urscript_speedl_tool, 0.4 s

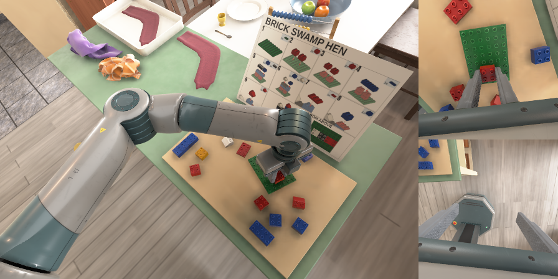R 152 404 -211, 0 100 0, 57 0 -82, 128. L 106 668 239, 0 100 0, 91 0 42, 31. Camera 1532, -13 86 49, 99 15 0

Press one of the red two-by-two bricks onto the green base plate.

speedl(in_tool([0.000, 0.000, 0.000, 0.00, 0.00, 0.00]), a=5) # right
rq_move(0) # right
speedl(in_tool([0.000, 0.000, 0.020, 0.00, 0.00, 0.00]), a=5) # left
rq_move(255) # left
